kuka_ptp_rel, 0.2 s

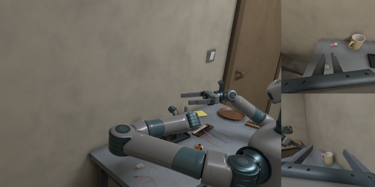R joints 39 52 -22 114 -79 40 -18, 655 -193 252, 53 84 -7, 83 -53 -14, 128. L joints 92 31 -89 137 -133 116 112, 585 162 154, 74 24 -63, 30 -95 -1, 24. Torso joints 585. Camera -280 1054 913, 67 -63 -39, -67 -74 7

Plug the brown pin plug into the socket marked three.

R: PTP_REL {A1 -0.08, A2 0.01, A3 -0.01, A4 0.08, A5 -0.07, A6 -0.06, A7 0.01}
L: PTP_REL {A1 2.41, A2 -7.74, A3 -14.35, A4 -1.95, A5 -6.31, A6 -2.96, A7 10.62}
